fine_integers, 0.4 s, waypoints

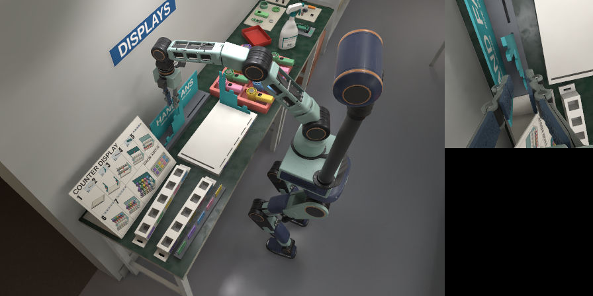R 621 129 224, 0 -1 -100, -100 0 0, 22. Base. Camera -27 914 1266, 27 -52 -81, -89 -46 0
62077,12893,22409,22166,-22187,142,2200,0,0,0

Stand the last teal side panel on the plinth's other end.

62128,12891,11239,22233,-22251,195,2199,1,-3,-1
